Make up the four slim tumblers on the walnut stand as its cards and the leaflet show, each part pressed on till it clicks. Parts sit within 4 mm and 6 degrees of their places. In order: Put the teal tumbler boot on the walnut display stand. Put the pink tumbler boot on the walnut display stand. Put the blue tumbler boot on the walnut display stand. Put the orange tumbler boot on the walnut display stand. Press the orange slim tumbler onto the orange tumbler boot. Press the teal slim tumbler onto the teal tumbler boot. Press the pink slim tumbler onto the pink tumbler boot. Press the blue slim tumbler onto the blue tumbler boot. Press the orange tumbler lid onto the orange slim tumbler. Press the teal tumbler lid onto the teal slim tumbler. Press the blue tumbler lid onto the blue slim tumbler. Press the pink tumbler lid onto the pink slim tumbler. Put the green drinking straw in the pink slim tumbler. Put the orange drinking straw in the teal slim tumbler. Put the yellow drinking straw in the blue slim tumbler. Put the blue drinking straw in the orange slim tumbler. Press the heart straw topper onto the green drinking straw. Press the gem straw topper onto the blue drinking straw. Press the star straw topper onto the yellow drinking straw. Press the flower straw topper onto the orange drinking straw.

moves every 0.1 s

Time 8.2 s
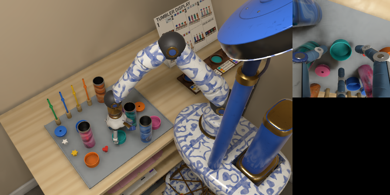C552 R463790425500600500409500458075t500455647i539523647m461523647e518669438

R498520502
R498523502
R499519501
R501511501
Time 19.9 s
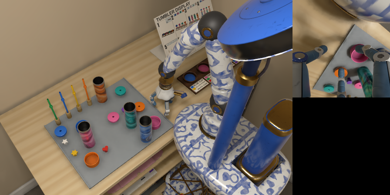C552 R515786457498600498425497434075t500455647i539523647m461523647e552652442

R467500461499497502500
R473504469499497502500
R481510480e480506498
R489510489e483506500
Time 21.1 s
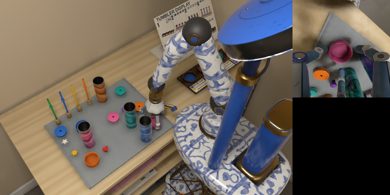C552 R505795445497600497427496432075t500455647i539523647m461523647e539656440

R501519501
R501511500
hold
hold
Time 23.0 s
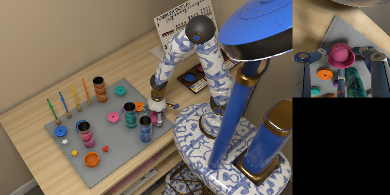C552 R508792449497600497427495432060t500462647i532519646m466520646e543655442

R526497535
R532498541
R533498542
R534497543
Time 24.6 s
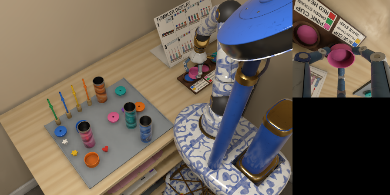C552 R560786516496600496427494432059t500463647i532518646m467519646e573661470

R532494540
R529494536
R525497531
R517503522
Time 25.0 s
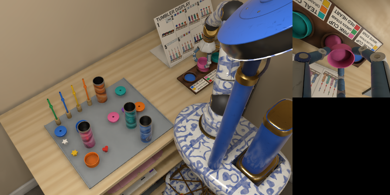C552 R574784534496600496427495432059t500463647i532518646m467518646e578666477

R510509514
R505507507
hold
hold
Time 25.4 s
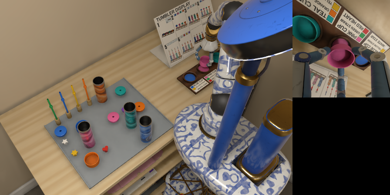C552 R577787538496600496427495432059t500463647i532518646m467518646e580669480

hold
hold
hold
R499511500
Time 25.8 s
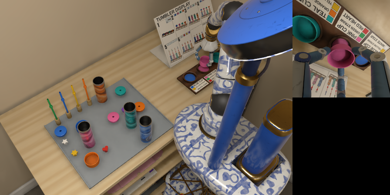C552 R577787538497600497427495432059t500463647i532518646m467518646e580669480

R499521500
R500522501
R500516500
R500513500
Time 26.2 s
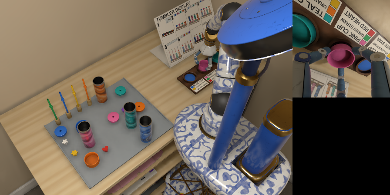C552 R577795538497600496427495432059t500463647i532518646m467518646e580673484

R500512500
R500507500
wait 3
Rt500502500i498498500m502499500
Rt500499500i499500500m501500500
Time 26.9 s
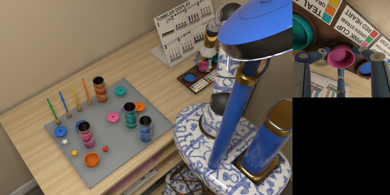C552 R577798538497600497427495432060t500462646i533518646m466518646e580674486

Ri501501500m499501500
Rt500498500i501501500m498501500
Rt500498500i502501500m498501500
Rt500497500i503501500m498501500
Rt500493500i506503500m495503500
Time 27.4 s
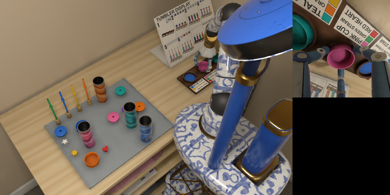C552 R577798538497600497427495432065t500460646i535519646m464520646e580674486

Rt500492500i505503500
Rt500494500m497502500
Rt500499500
Ri501501500m500501500
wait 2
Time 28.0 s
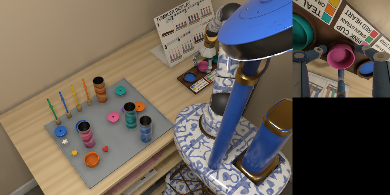C552 R577798538497600497427495432075t500454646i539522646m461522646e580674486

R500490500
R499481500
R496479497
R491482493
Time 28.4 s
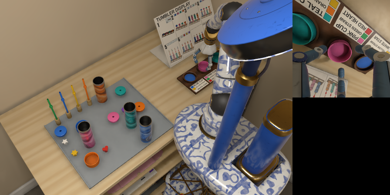C552 R576791537497600497427495432075t500454646i539522646m461522646e580671482

R479487487500497500500
R468491480500495500500
R459496476500493500500
R454499474500493500500
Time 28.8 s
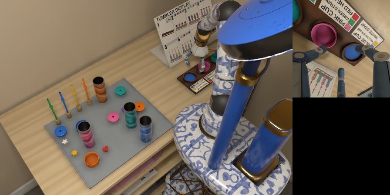C552 R561788529497600497433496426075t500454646i539522646m461523646e574666477

R450501474500492500500
R450501474500492500500
R450501476500492500500
R449501477500493500500e474498492
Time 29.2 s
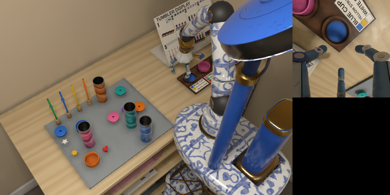C552 R540789518498600498442497419075t500454646i539522646m461523646e565663473

R449500478500493500500e473499492
R448499478500492501500
R448499478500492501500
R448499479500493500500
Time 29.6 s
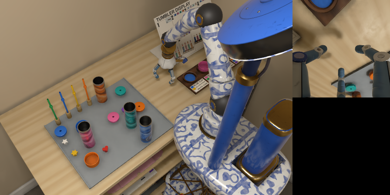C552 R518788509498600498451497413075t500454646i539522646m461523646e554663469

R448499480500493500500
R448499479500492501500
R449499478500492501500
R450498478501492500500
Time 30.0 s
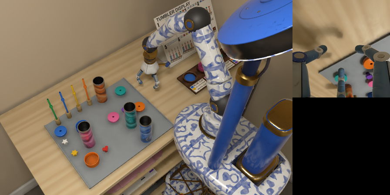C552 R497788500499600498461498408075t500454646i539522646m461523646e543665467

R449498477501492500500
R449498475500492501500
R451498473500493501500
R452499471500493501500
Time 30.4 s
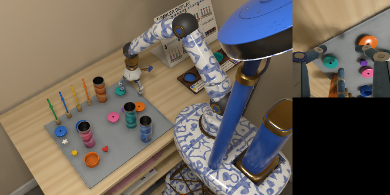C552 R478787490499600498470498405075t500454646i539522646m461523646e532670464

R455499468501492500500
R457499465501492500500e474510484
R460500461500493501500e476509482
R462500458500492501500
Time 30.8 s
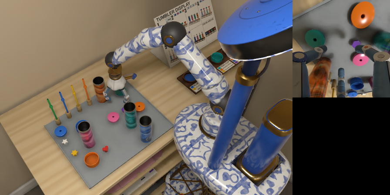C552 R457787473499600499482499402075t500454646i539522646m461523646e522674458

R465500457500492500500
R466500456500493500500
R465499457500493501500
R463499460500492501500
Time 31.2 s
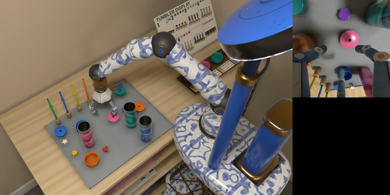C552 R443787455500600499494499400075t500454646i539522646m461523646e512679451

R459498465500492500500
R455497469501492500500
R455499475501493501500
R459502480500494501500
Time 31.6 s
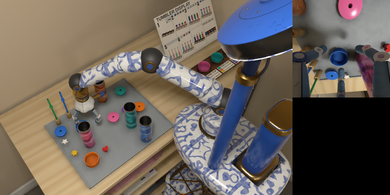C552 R424786443501600500505500400075t500454646i539522646m461523646e501692443

R470507487
R480510493500498501500
R490508497
R497503500
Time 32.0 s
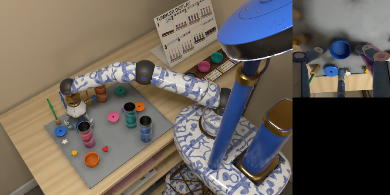C552 R417790440500600500507500400075t500454646i539522646m461523646e495704440

hold
hold
hold
hold
R499499501
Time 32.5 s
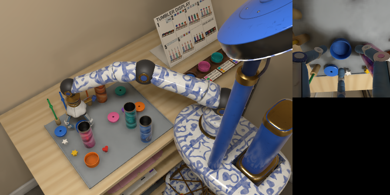C552 R417790440500600500507500400075t500454646i539522646m461523646e495704440

hold
hold
hold
R501510500
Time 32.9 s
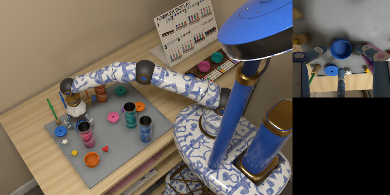C552 R416790440500600500507500400075t500454646i539522646m461523646e495704440

R501521500
R501525500
R501521500
R500512500
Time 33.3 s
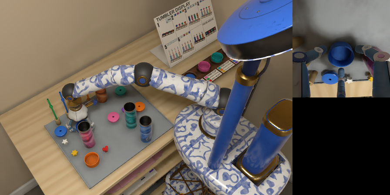C552 R417798440500600500507500400075t500454646i539522646m461523646e493708440

hold
hold
hold
Rt500505500i496498500m504498500
hold
